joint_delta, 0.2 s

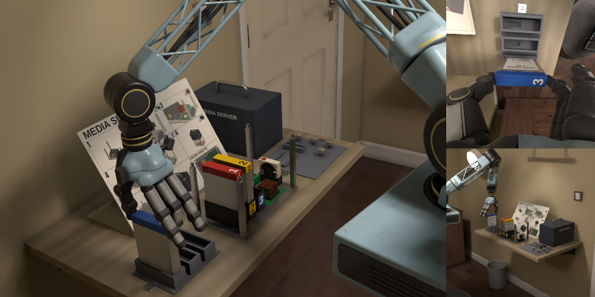R joints 16 52 59 111 -57 53 -118, 603 273 160, -2 0 -100, -98 -18 2, 94, tips 0 -59 176, 30 105 172, 0 58 178, -30 104 173. Torso joints 571. Base. Camera -202 776 796, 66 -59 -46, -70 -71 -8

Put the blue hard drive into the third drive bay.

R506492508499509507494485t500547490i500496502m500432477r500505498
